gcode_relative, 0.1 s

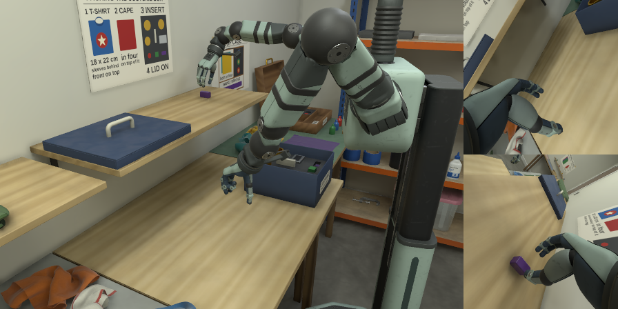R 657 -305 402, 19 -6 -98, 30 95 0, 38, tips 13 14 104, 20 65 105, 5 64 105, -9 34 56. L 399 241 221, 0 0 -100, -84 54 0, 66, tips 13 1 105, 20 -78 105, 5 -79 105, -8 -34 55. Base. Camera 213 1066 693, 22 -89 -39, -97 -24 0

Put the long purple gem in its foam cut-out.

T1 G91 G1 X0.0 Y0.0 Z0.0 A0.0 B0.0 C0.0 S38.7
T2 G91 G1 X0.0 Y0.0 Z0.0 A0.0 B0.0 C0.0 S66.7
